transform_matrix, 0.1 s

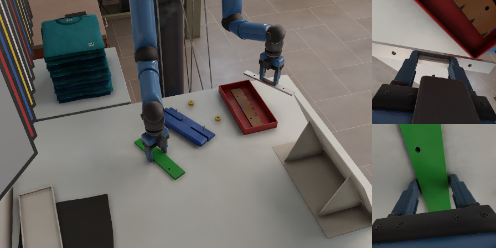R 510 -392 14, 0 0 -100, -19 98 0, 60. L 443 200 96, 4 0 -100, -95 -31 -4, 59. Camera 1445 -810 1186, -61 36 -70, 51 86 0
right matrix: -0.981 -0.194 -0.001 0.510 -0.194 0.981 0.002 -0.392 0.001 0.002 -1.000 0.014; gripper: 0.060
left matrix: 0.306 -0.951 0.043 0.443 -0.952 -0.306 -0.004 0.200 0.018 -0.040 -0.999 0.096; gripper: 0.059

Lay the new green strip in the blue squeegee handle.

right matrix: -0.981 -0.194 0.000 0.510 -0.194 0.981 0.002 -0.392 0.000 0.002 -1.000 0.014; gripper: 0.039
left matrix: 0.306 -0.951 0.044 0.443 -0.952 -0.306 -0.004 0.200 0.018 -0.040 -0.999 0.097; gripper: 0.049
